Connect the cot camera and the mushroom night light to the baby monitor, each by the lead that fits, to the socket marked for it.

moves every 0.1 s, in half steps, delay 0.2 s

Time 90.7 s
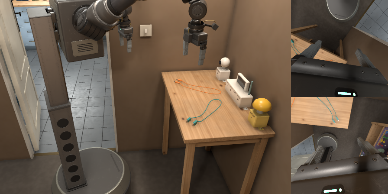C532 R550615507500600500542500409110e511522465 L469637596500600500458500591110e472536649

hold
B500500498
B500500492
B500500484
B500500475
R500500496 B500500467
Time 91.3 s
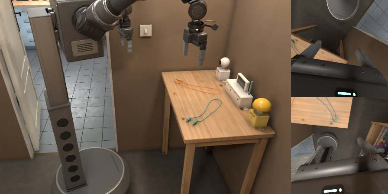C532 R549615505500600500540500408110e509522462 L470637595500600500460500592110e473536647

B500500459
R498500496 B500500451
B500500445
B500500439
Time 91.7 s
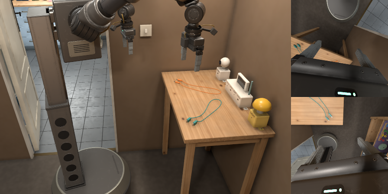C532 R542615488500600500529500404110e497522451 L474637586500600500471500596110e483536638

L500500498 B500500434
B500500429
R498500498 B500500424
B500500419
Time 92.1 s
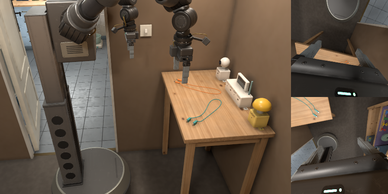C532 R527615462500600500511500401110e476522434 L478637572500600500489500599110e497536621

B500500417
B500500415
L498498500 B500500413
B500500413
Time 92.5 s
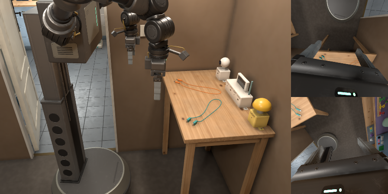C532 R501616435500600500487500401110e444522420 L480637553500600500513500599110e510536596

B500500412
B500500414
B500500417
B500500419
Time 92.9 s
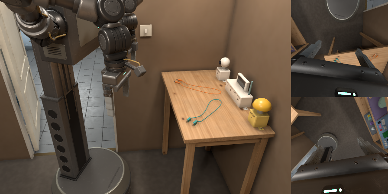C532 R467616413500600500462500407110e409522413 L476637533500600500537500593110e516536568

R500498502 B500500422
B500500427
L500500502 B500500431
B500500438
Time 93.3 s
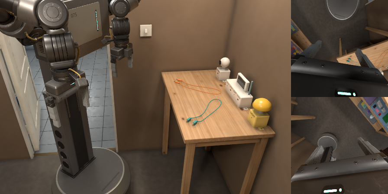C532 R433616402500600500443500418110e376522415 L469637516500600500557500582110e516536541

B500500443
R502500502 B500500451
L502500502 B500500458
R504498502 B500500466
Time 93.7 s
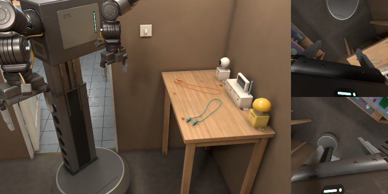C532 R407616399500600500430500429110e353522421 L461637506500600500570500571110e512536522

L502500502 B500500474
B500500482
L502500502 B500500490
R504500500 L502500502 B503500500
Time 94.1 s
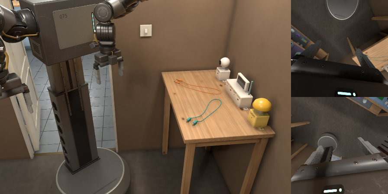C532 R394615399500600500424500435110e342522425 L457637501500600500576500565110e509536513

B513500511
B527501524
R510502495 B541501537
R515506491 B551502546
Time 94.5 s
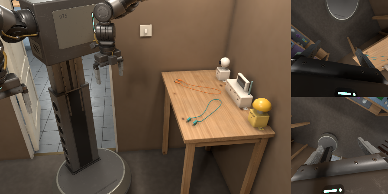C532 R401615396501600500426500433110e349522420 L460636500501600500574500567110e513536512

L514504493 B559503552
B563503557
L502500506 B563503556
R498496506 B561503554
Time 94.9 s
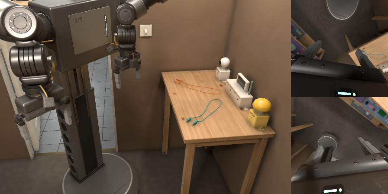C532 R443616379500600500436500423110e387522397 L486637491500600500563500577110e535536513

B554503548
B546502540
R496498502 B533501529
B519501516
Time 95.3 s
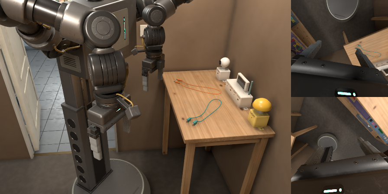C532 R485616371500600500448500414110e426522380 L511637488500600500552500586110e556536516

R484494505 L488496503
hold
hold
hold
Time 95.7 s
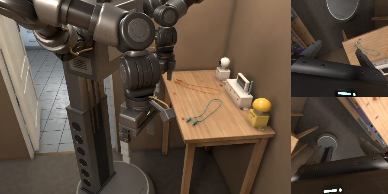C532 R492615370500600500451500413110e434522377 L516637488500600500549500587110e560536517

hold
hold
hold
hold
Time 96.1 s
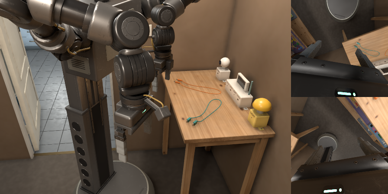C532 R492616370500600500451500413110e433522377 L516637488500600500549500587110e560536517

hold
hold
R499512510506496494500 L512512499498492502500
R494528524511492485500 L526528498496480504500
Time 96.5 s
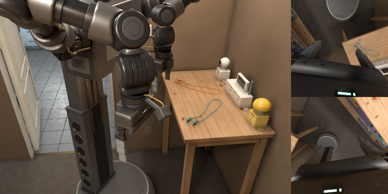C532 R491615370500600500451500413110e433522377 L515637488500600500549500587110e560536517

R483554543518486473500 L544552499493462511500
R476566556524482464500 L554564498489450513500
R481548545518486473500e420566473 L542550501493462511500
R494518522509494487500e470512498
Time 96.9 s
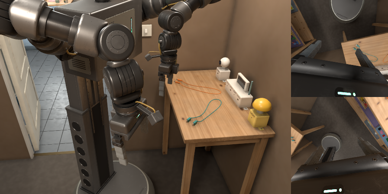C532 R488625378516598512460518410110e419533371 L523646488494600495528507596110e569547524

R500502506502498496460e501478510 L504502502498498500460
R493522521507494485460e461530493 L519520507496484504460
R481552545518486469460 L543550513493462513460
R472570560523482458460 L552566523493452517460
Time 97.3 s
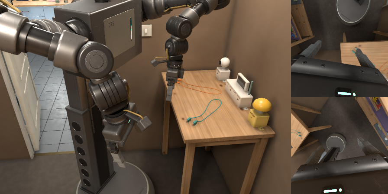C532 R487628382524595518466526410106e413536370 L527650488492599492517509598097e573552528

R476566560521482458460 L546560535495456514460
R482556555517484461460 L535548544497464512460
R490554563515486463463e412694528 L538548556497464514500e529550598
R507556576515488461500e438668536 L543556569495460516500e525556625
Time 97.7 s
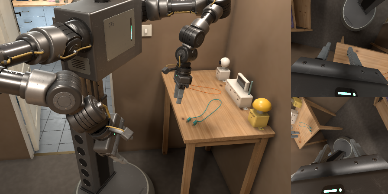C532 R482642393546581536487546412053e390568368 L536662494485598485486513598040e582566546

R524554585513488463500e470622532 L547562577495456518500
R542548585512492469500e498606524 L548562579497456520500
R556538586508494473500e520622527 L547560573499458520500
R562538588508494475500e531638536 L547568565499462520500
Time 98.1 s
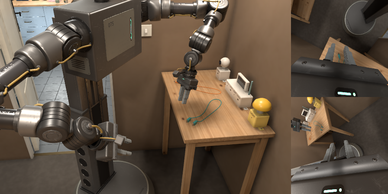C532 R486652409561564547507555417031e382597374 L545673509479595477456512589028e586578572

R562540592508494473500e538644552 L546578561499464518500
R565544594508494473500 L548586553501468516500
R565544598508494473500 L547586545501472514500
R567542598508494471500 L536568532501480512500
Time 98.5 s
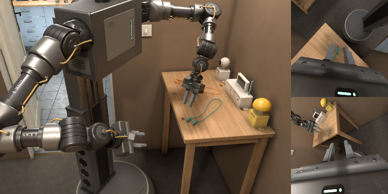C532 R499661428569549553521557421031e389626384 L554689521473592471434504575028e582589591

R567542596508496471500 L526544522501486508500
R565542596508496471500 L513520509
R562542592508498471500
R563544596508498471500
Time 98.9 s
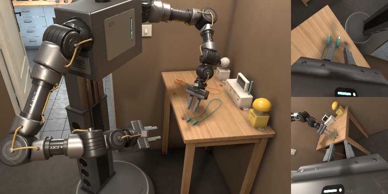C532 R513669448575531559535556425031e398648401 L560699527470590468426500567028e580595595

R563542594506498472500
R565542594506498472500
R565542594506500472500
R563542596508500471500
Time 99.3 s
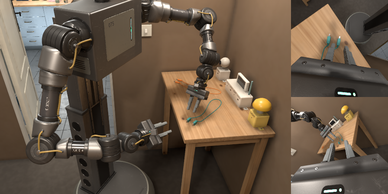C532 R526678467578512561548552429031e409662421 L560699526471590468426500568028e580595595

R561542594506500472500
R560540590506502474500
R556538584506502476500
R542530563505502482500
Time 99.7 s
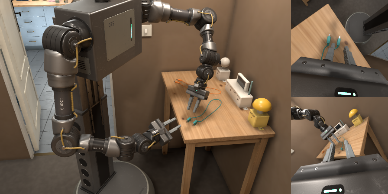C532 R538686487579492561558544431031e424669437 L560699526471590468426500568028e580595595

R527520540503500488500
R511510517
R502502506500500498500
hold
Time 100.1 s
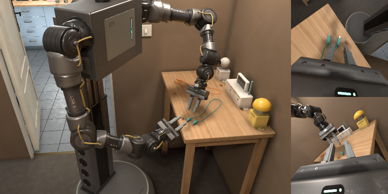C532 R545691497578483560562540432031e435670444 L560699526471590468426500568028e580595595

hold
hold
L498510498
L498520494
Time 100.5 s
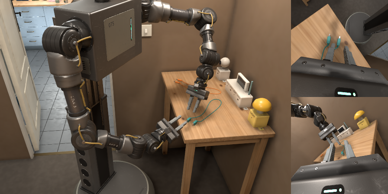C532 R545691497578483560562540432031e435670445 L560699526471590468426500568028e580595595

L495538492
L493550490
L493550490500498500500
L495540492
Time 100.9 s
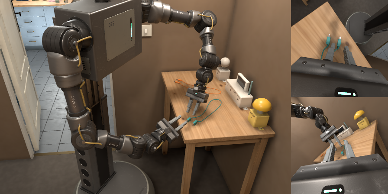C532 R545691497578483560561540432031e435670445 L559706525471590468426500568028e580600592

R500500500 L498526496
L498514498
hold
hold
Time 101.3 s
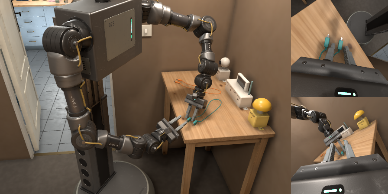C532 R545691497578483560561540432031e435670445 L558712524471590468426499567028e579604589

L500500500500500500471
hold
hold
hold
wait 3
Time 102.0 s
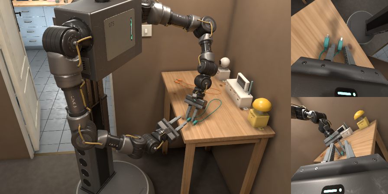C532 R545691497578483560561540432031e435670445 L558712524471590468426500567013e579604589

R500500500
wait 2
L500488500
L500474498
L499454492504502502500
L497442482512504503500e520454467
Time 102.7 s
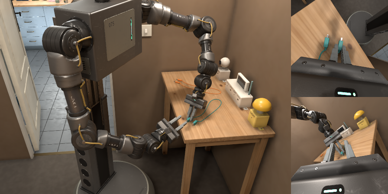C532 R545691497578483560561540432031e435670445 L558711524471590468426500567011e579603590

L493436460525508508500
L492440442539512513500
L489442429545516517500
L491446428545516517500
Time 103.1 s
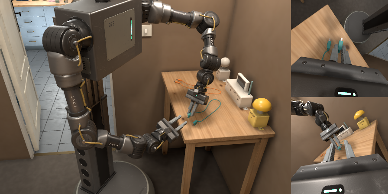C532 R545691497578483560562540432031e435670445 L557700519466592479428489569011e584594576

L490458445537512513500
L494472464525508508500
L497486486512504505500
hold
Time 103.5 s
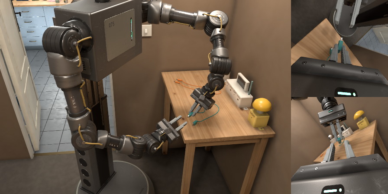C532 R545691496578483560561540432031e435670445 L556690506456589509437463568011e583588548

L500500500500500500500
hold
hold
hold
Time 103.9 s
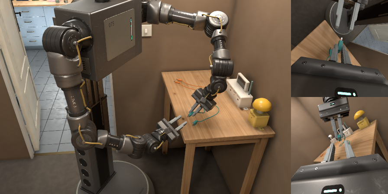C532 R545691497578483560561540432031e435670445 L556689505455589512439460568011e582588545

hold
hold
R508498505
R515496511
R525494518
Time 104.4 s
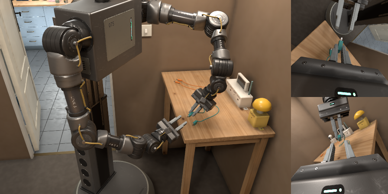C532 R545691497578483560561540432031e435670445 L556689505455589512439460568011e582588545

R532492522502502500500
R532492522
R525494518
R517496513
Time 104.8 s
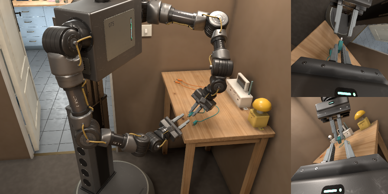C532 R550689500578482560561541432031e441669448 L556689505455589512439460568011e582588545

R511498507
hold
hold
hold
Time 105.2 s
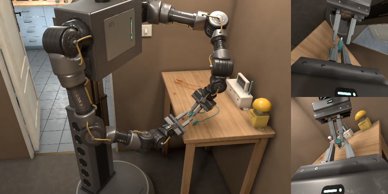C532 R553689503578482559561541432031e443669450 L556689505455589512439460568011e582588545

R500500500500500500470
hold
R500498500
hold
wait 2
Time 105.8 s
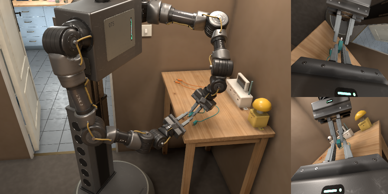C532 R554689503578482560561541432012e443669450 L556689505455589512439460568011e582588545

hold
hold
L500500500500500500519
hold
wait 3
